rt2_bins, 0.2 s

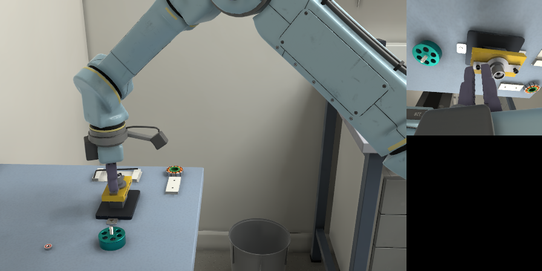R 577 -279 71, 0 0 -100, 34 -94 0, 10. Base. Camera 360 487 502, 6 -92 -40, -100 -6 -1

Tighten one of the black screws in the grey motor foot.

0 127 127 128 128 128 218 220 128 128 128
